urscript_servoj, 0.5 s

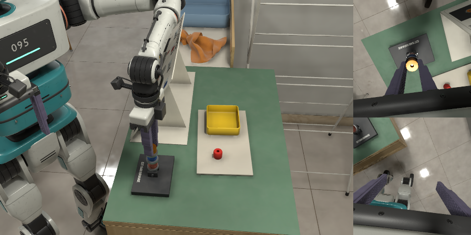R joints 105 43 -75 121 -67 106 -98, 337 -158 277, 0 0 -100, 0 -100 0, 128. L joints 103 31 -106 97 100 -79 -94, 469 129 130, 0 0 -100, -39 92 0, 29. Torso joints 397. Base. Camera 1024 -371 892, -50 55 -66, 75 66 -2
servoj([1.8315, 0.7551, -1.3068, 2.1058, -1.1686, 1.8423, -1.7092]) # right
rq_move(0) # right
servoj([1.8043, 0.5449, -1.8551, 1.6957, 1.7529, -1.3862, -1.6330]) # left
rq_move(198) # left
set_torso([0.397])
set_base([0.000, 0.000, 0.0000])

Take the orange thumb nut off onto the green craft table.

servoj([1.8323, 0.7548, -1.3061, 2.1052, -1.1679, 1.8429, -1.7094]) # right
servoj([1.8429, 0.5358, -1.9052, 1.6998, 1.7807, -1.3513, -0.5837]) # left
rq_move(210) # left
set_base([0.000, 0.000, 0.0004])
